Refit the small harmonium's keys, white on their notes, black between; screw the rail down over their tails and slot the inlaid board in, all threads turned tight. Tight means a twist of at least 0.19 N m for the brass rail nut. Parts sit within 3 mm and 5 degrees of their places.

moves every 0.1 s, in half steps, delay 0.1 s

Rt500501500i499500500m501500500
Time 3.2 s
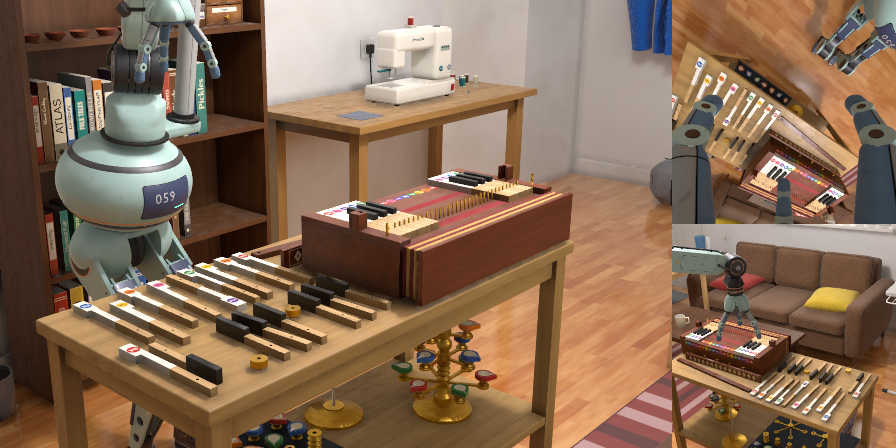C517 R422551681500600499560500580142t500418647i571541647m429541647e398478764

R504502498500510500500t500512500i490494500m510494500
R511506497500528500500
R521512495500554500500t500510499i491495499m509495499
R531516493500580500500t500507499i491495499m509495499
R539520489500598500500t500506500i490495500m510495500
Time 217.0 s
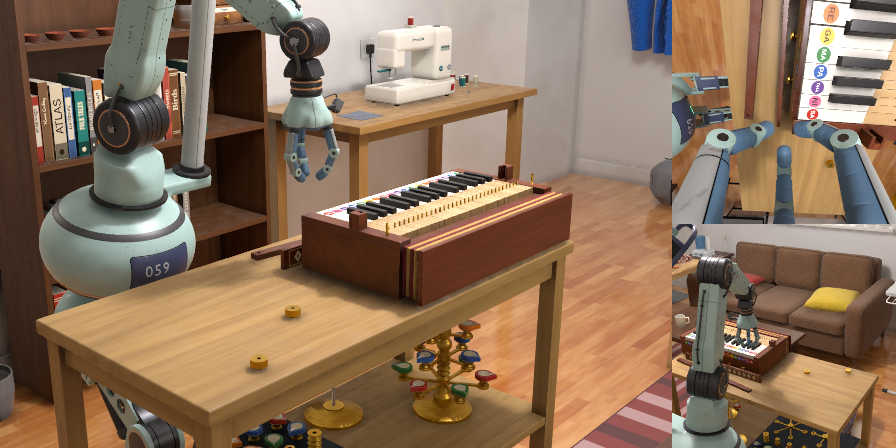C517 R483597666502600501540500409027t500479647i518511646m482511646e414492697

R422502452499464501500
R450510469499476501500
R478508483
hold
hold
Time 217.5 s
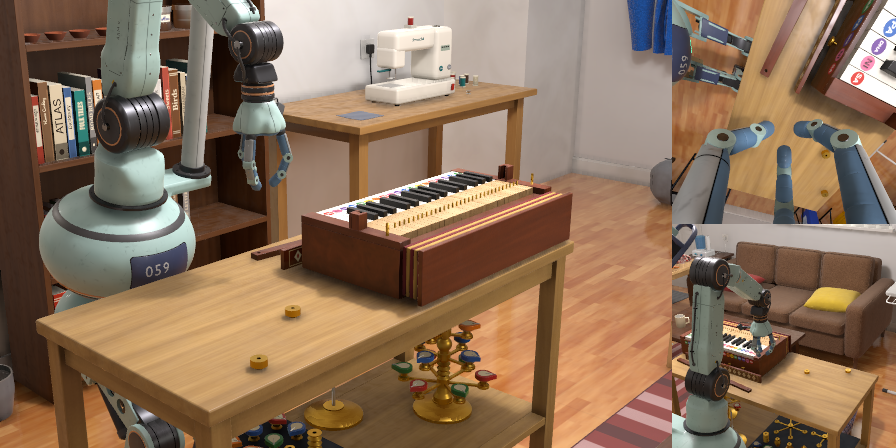C517 R464598655501600500565499424027t500479647i518511646m482511646e406489701

R500500500
hold
B500502500
B500506500
B500511500
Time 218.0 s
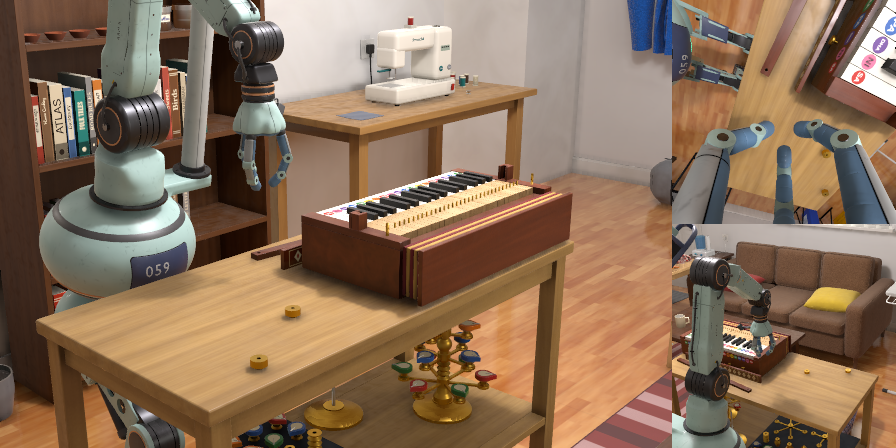C517 R465598655501600500565500424027t500479647i518511646m482511646e406489701

B500516500
B500520500
B499523500
B499526500
B500529500
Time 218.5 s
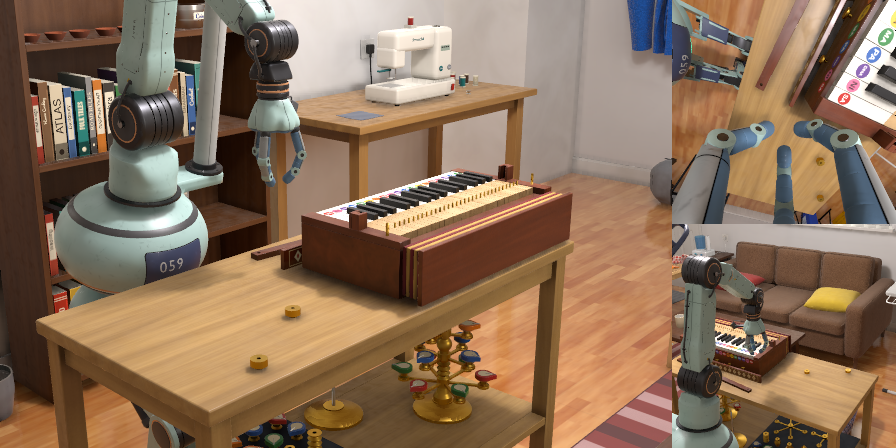C517 R472598663500600500565500424027t500479647i518511646m482511646e412489708

B500532501
B499534501
B499535500
B499537500
B500538500
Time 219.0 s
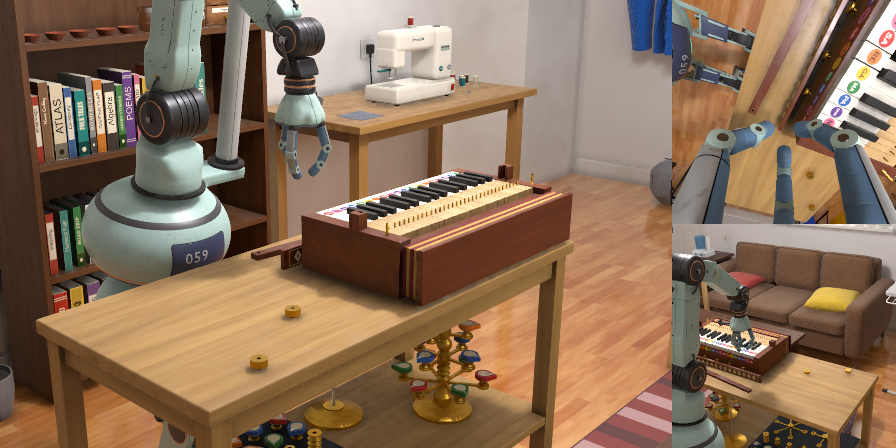C517 R484598676501600500565500424027t500479647i518511646m482511646e424489721

B500537500
B500537500
B499537501
B499535501
B499533500
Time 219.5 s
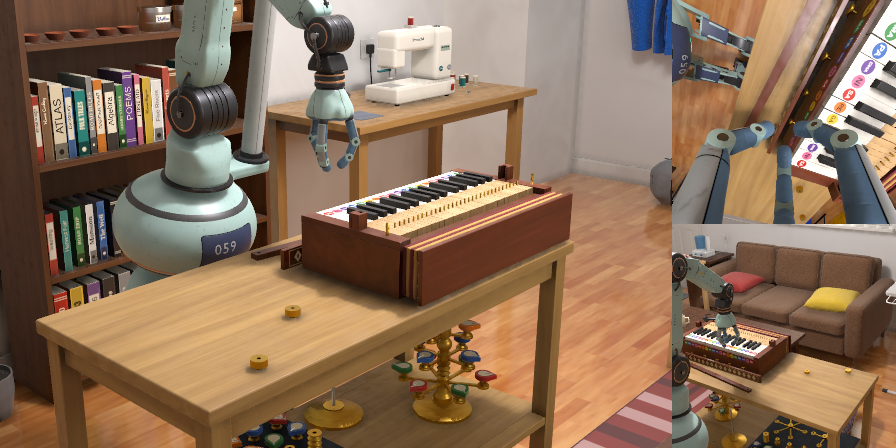C517 R498598692500600500565500424027t500479647i518511646m482511646e438489736

B500530500
B500527500
B500524500
B499521500
B499518500
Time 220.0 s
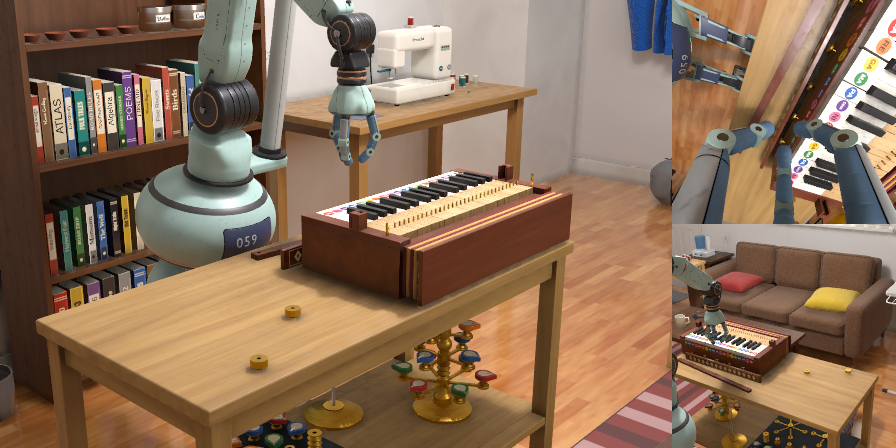C517 R508598703500600500565500424027t500479647i518511646m482511646e449489748

B500514500
B500509500
hold
hold
hold
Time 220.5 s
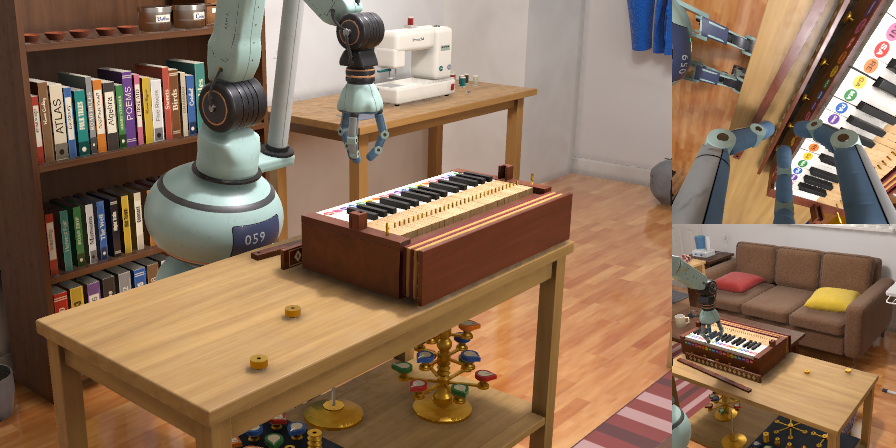C517 R511598707500600500565500424027t500479647i518511646m482511646e453489753

hold
hold
hold
R500498500t500499499i501500500m499500500
R500486500t500494499i506503500m495503500
R497482503t500494500m495503500
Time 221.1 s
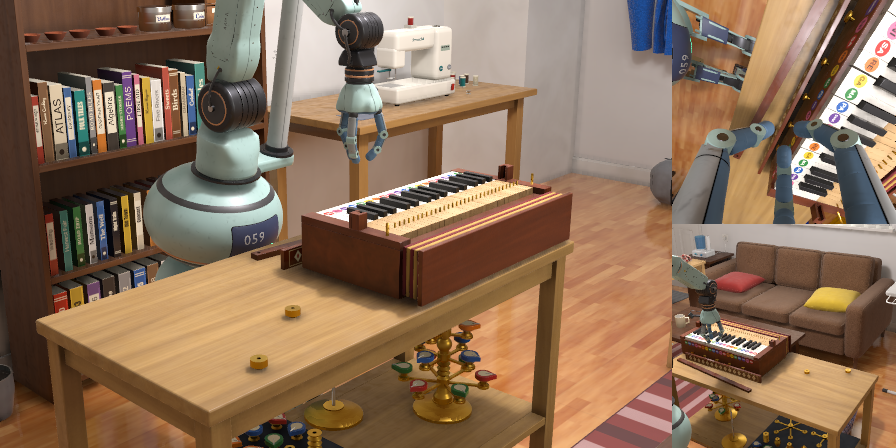C517 R511598707500600500565500424027t500478647i518511646m482511646e453489752

R492524506
R489574509
R488604511
R487610512
R487606512
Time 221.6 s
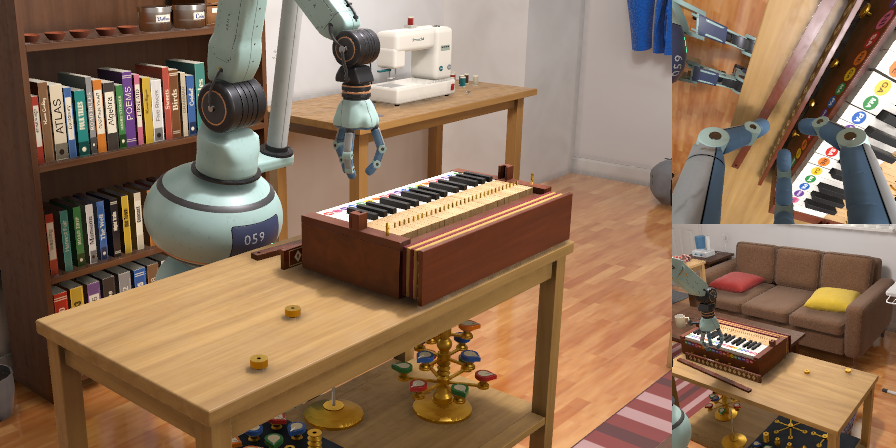C517 R509609709500600500565500424039t500473647i524514646m477514646e457491749

R488596511500500500500
R491574508
R496550504
R499524501
hold
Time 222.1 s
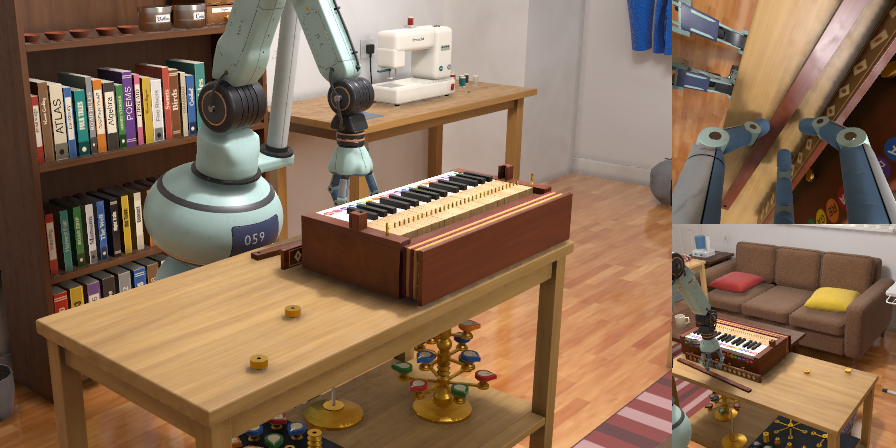C517 R506632711500600500565500424039t500473647i524514646m477514646e469496739

R500500500
hold
hold
R502510504
R502522507
R503528505
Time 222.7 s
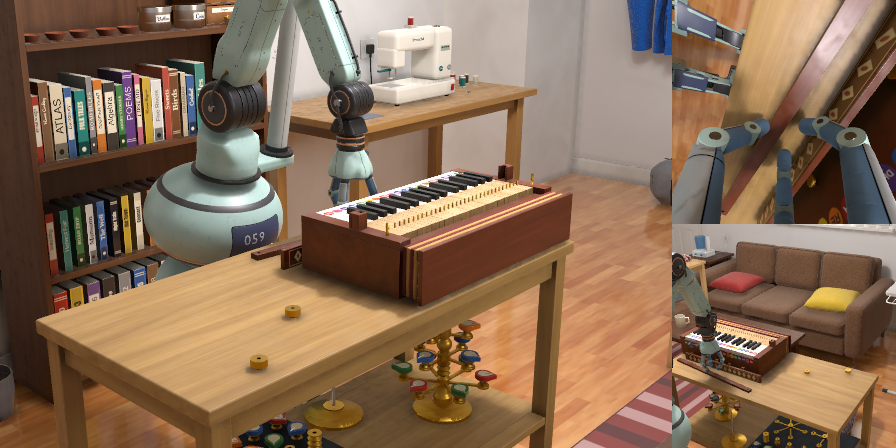C517 R507634711500600500565500424039t500473647i524514646m477514646e470497739

R501526501
R500516500
hold
hold
hold
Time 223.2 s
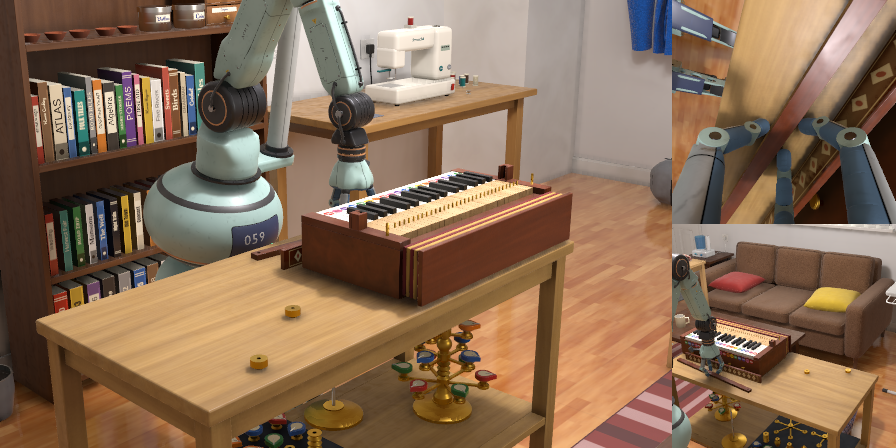C517 R507639712500600500565500424039t500473647i524514646m477514646e474500736

Rt500506500i494497500m505497500
hold
Rt500505500
Rt500505500i497498500m503498500
Rt500507499i496496500m504497500
Rt500509497i495495499m505495499
Rt500509496i495493498m506494498
